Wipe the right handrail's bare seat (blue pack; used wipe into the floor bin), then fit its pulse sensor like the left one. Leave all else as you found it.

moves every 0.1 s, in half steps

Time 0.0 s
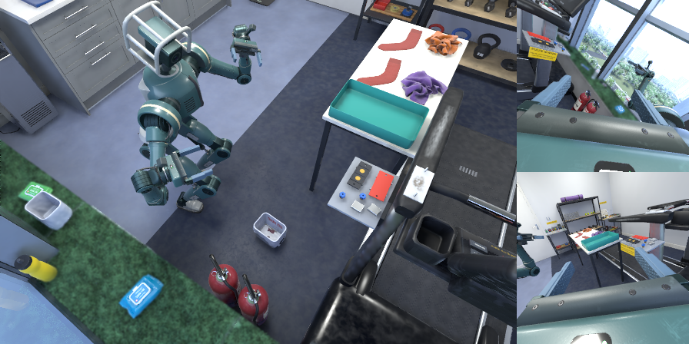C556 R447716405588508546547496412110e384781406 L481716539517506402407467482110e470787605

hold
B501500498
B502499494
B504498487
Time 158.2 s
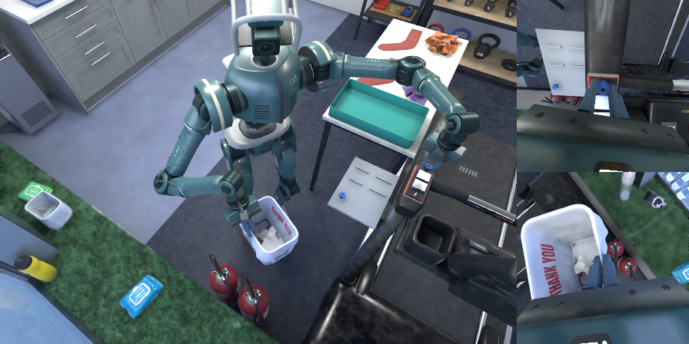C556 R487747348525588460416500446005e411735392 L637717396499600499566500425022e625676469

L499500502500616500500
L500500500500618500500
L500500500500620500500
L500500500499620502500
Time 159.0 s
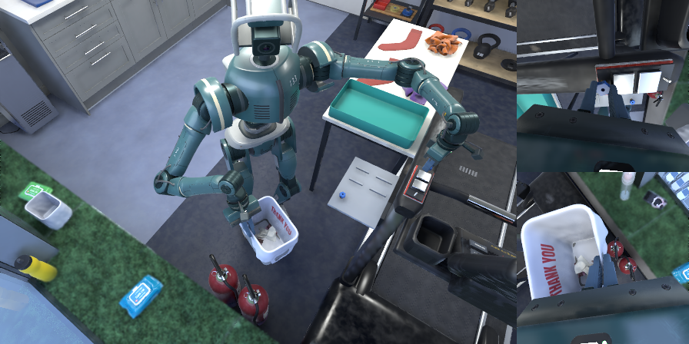C556 R486747348525588460416500446005e411735392 L637717396499600499415499447022e625678468

L500500500499620502500e500494500
L500500500501620503500
L500500500502618501500
L498500499502618501500
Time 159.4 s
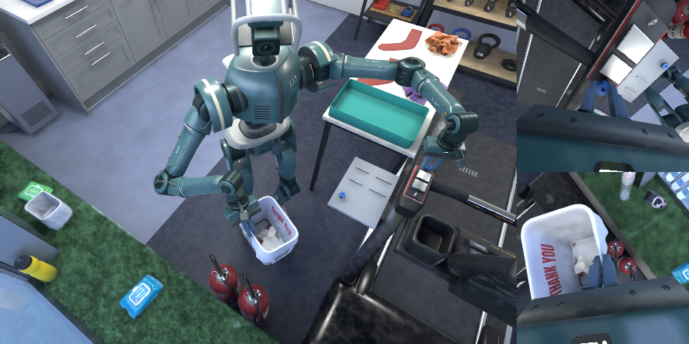C556 R486747348525588460416500446005e411735392 L637717396499600499405500530022e625677469

L498500499501620503500
L498500499502622501500
L498500499502620501500
L498500499502620501500
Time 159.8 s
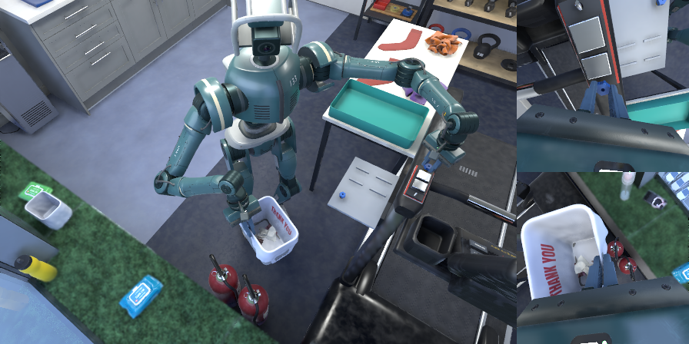C556 R487747348525588460416500446005e411735392 L637717396499600498462501592022e625678469

L497500501502622501500
L497500501502622501500
L497500501502620501500
L497500501502620501500
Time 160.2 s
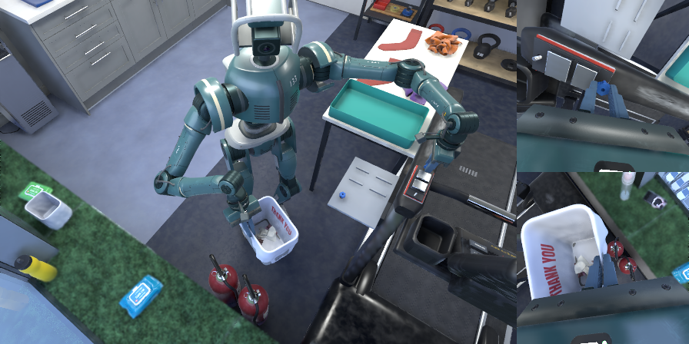C556 R487747348525588460416500446005e411735392 L637717396499600498547502588022e625679469

L497500501502620501500e499496497
L497500501502612501500
L497500501502570501500
L497498501503528499512
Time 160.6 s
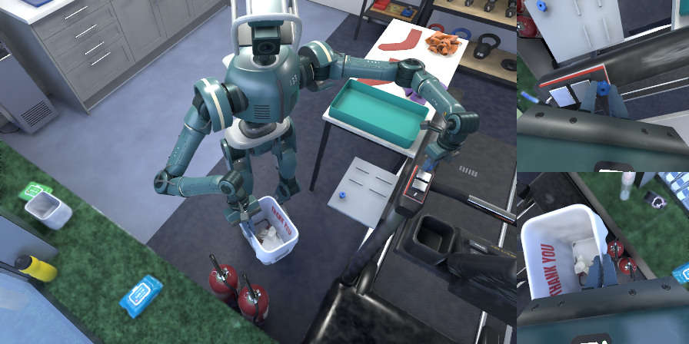C556 R487747348525588460416500446005e411735392 L637717396499600498590502543022e625678469

hold
L500500500
hold
L502500501500490500500
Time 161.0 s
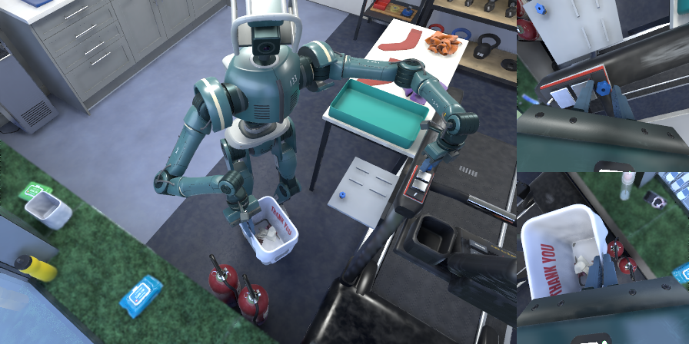C556 R486747348525588460416500446005e411735392 L637717396499600499591501542034e625678468

L500500500500450500500
L500500500500408500500
L500500500500386500500
L500500500500382500500
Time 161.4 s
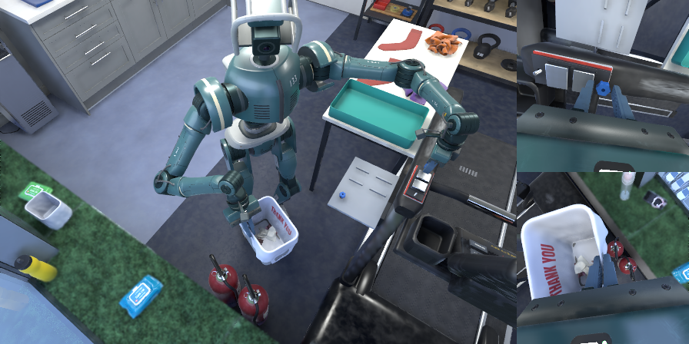C556 R486747348525588460416500446005e411735392 L637717396499600499546501589034e625679468

L500500500500380500500e499492502
L500500500500380500500
L500500500501380498500
L499500502501380498500
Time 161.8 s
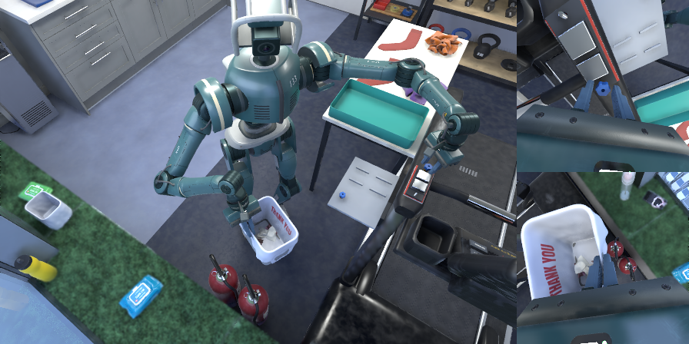C556 R486747348525588460416500446005e411735392 L637717396499600499470500596034e625678468

L501500503498382499500
L502500501498382499500
L500500500500382500500
L498500499500380500500
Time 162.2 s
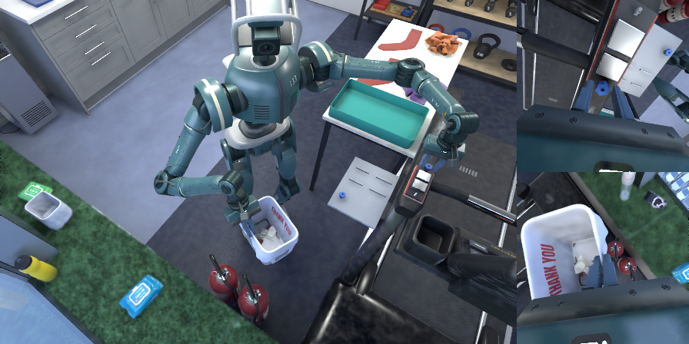C556 R486747348525588460416500446005e411735392 L637717396499600499404499529034e625678468

L500500500500382500500
L502500501501380498500e499492502
L502500501501380498500
L500500500500382500500
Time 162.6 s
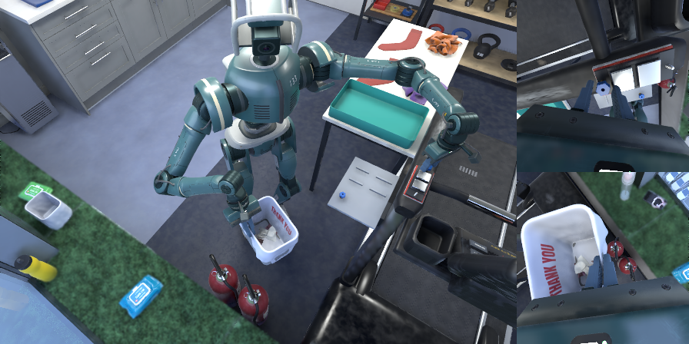C556 R486747348525588460416500446005e411735392 L637717396499600499416499445034e625677468

L498500499500380500500
L500500500500388500500
L500500500500428500500
L500500500500474500500
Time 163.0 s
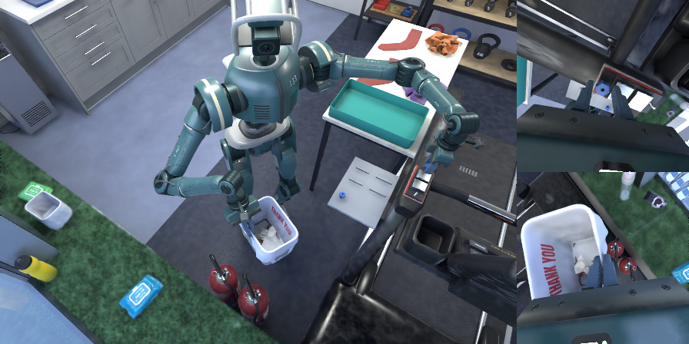C556 R486747348525588460416500446005e411735392 L637718396498600499465498406034e625677468

hold
L500500500500500500500
L499500502500492500500
L499500502500452500500
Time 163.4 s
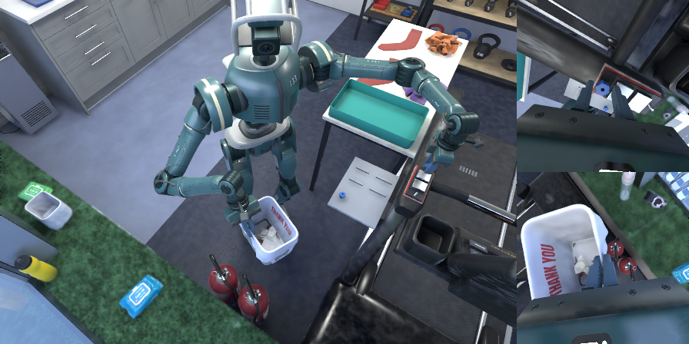C556 R486747348525588460416500446005e411735392 L637718396498600499472498404034e625677468

L500500500501408498500
L500500500501386498500e499492502
L500500500500382500500
L502498501498380499500
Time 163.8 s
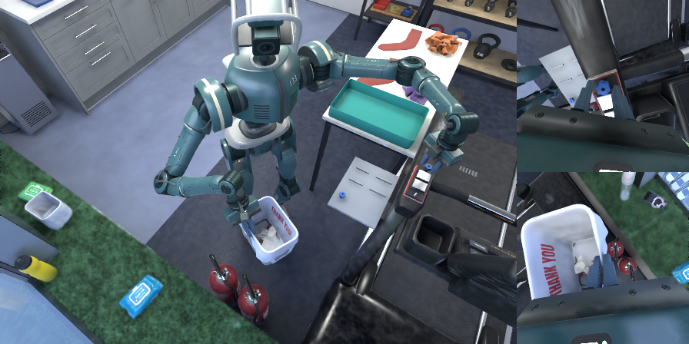C556 R486747348525588460416500446005e411735392 L637717396499600499541500409034e625676469

L502500501500388500500
L500500500500430500500
L498500499500474500466
hold
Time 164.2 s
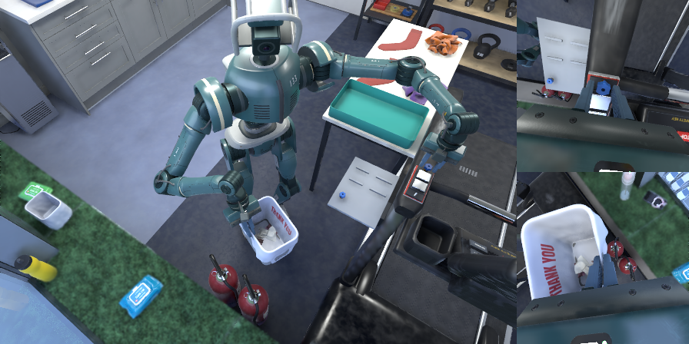C556 R486747348525588460416500446005e411735392 L637717396499600499582500443028e625676469

hold
hold
L499500502500508500500
L499500502500546500500
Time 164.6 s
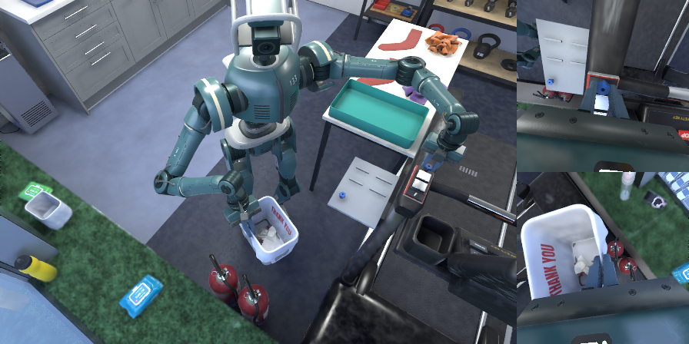C556 R487747348525588460416500446005e411735392 L637717396499600498578500438022e625676469

L499500502502588501500
L499500502502608501500
L500500500500612500500
L500500500502614501500
